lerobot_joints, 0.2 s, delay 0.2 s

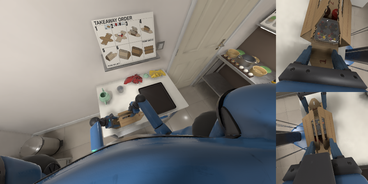R joints -21 -5 105 22 -95 -74, 373 -15 110, -5 38 -92, 99 13 0, 50. L joints 10 -14 93 35 -82 82, 348 131 20, 8 -57 -82, -99 -13 0, 67. Torso joints 845. Base. Camera 96 -16 906, 51 -12 -85, -23 -97 0
{"right_j1.pos": -20.6, "right_j2.pos": -4.8, "right_j3.pos": 105.2, "right_j4.pos": 22.3, "right_j5.pos": -94.6, "right_j6.pos": -73.9, "right_grip.pos": 53, "left_j1.pos": 9.7, "left_j2.pos": -13.7, "left_j3.pos": 92.9, "left_j4.pos": 35.4, "left_j5.pos": -82.3, "left_j6.pos": 82.2, "left_grip.pos": 71, "t1.pos": 845.1, "forward.pos": 0.0, "left.pos": 0.0, "turn_left.pos": 0.0}

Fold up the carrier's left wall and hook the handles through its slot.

{"right_j1.pos": -20.9, "right_j2.pos": -5.1, "right_j3.pos": 105.0, "right_j4.pos": 22.0, "right_j5.pos": -94.3, "right_j6.pos": -73.8, "right_grip.pos": 44, "left_j1.pos": 9.6, "left_j2.pos": -13.6, "left_j3.pos": 92.3, "left_j4.pos": 35.3, "left_j5.pos": -82.0, "left_j6.pos": 82.2, "left_grip.pos": 72, "t1.pos": 844.6, "forward.pos": 0.0, "left.pos": 0.0, "turn_left.pos": 0.0}
